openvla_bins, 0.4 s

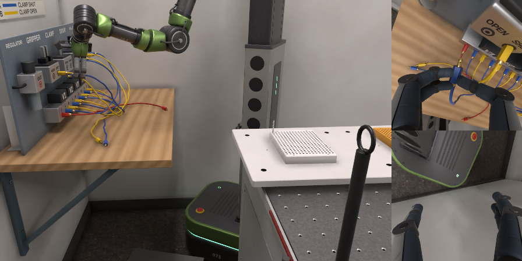R 311 9 1920, -39 84 37, -92 -34 -21, 126, tips 0 -75 146, 12 74 147, -12 74 147. L -445 -201 1246, -22 88 42, -42 -47 78, 4, tips 0 8 127, 12 -13 132, -12 -12 129. Base. Camera 1346, -1 -93 -37

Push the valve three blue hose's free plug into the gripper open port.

128 128 128 128 128 128 255 128 128 128 128 128 128 128 128 128 117 127 134 131 145 134 0 128 128 128 128 128 128 128 128 128 128 128 128
